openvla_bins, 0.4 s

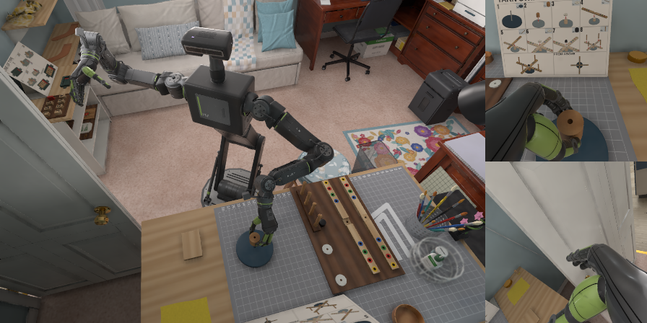R -555 -252 942, 57 82 -3, -81 55 -22, 96, tips 15 -12 123, 21 106 124, 4 106 125, -13 107 122, -28 104 102. L 52 302 999, -42 77 49, -56 -64 53, 33, tips 15 -21 124, 24 -69 125, 6 -70 126, -11 -42 56, -22 -41 51. Base. Camera 1970, -3 -60 -80

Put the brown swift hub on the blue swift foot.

128 128 128 128 128 128 255 128 128 128 128 128 128 128 128 128 128 128 128 128 128 128 129 137 140 128 128 128 50 127 128 129 127 129 128 129 128 127 128 127 128 128 128 128 128 128 128
